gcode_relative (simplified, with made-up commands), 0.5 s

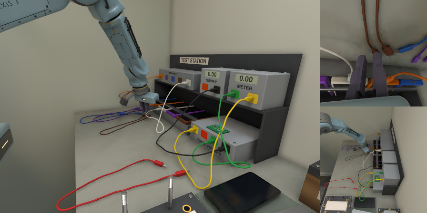R 646 241 44, 23 14 -96, -51 86 1, 11. Base. Camera 380 -433 275, 44 85 -28, 89 -45 2

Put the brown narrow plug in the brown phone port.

G91 G1 X1.4 Y0.8 Z-10.9 A-0.3 B0.6 C-0.5 S11.3
